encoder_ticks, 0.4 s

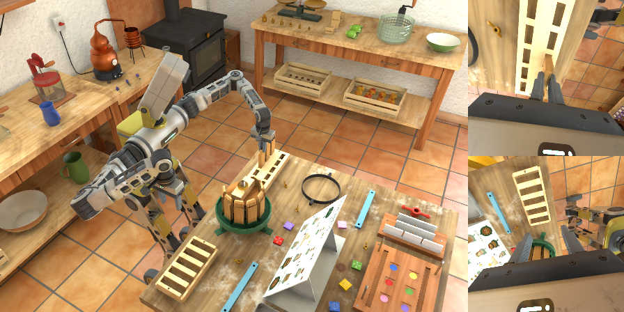R joints 126 66 -93 113 -63 112 141, 341 -292 352, 0 0 -100, -100 0 0, 58. L joints 110 73 -115 112 93 -83 -52, 391 342 149, 0 0 -100, -100 0 0, 10. Torso joints 409. Base. Camera 1005 -924 1358, -39 63 -67, 86 50 -3
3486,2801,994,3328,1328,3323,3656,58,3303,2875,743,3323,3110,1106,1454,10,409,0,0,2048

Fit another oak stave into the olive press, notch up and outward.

3486,2801,995,3327,1328,3323,3655,58,3388,2849,751,3336,3174,1042,1488,0,408,0,0,2048
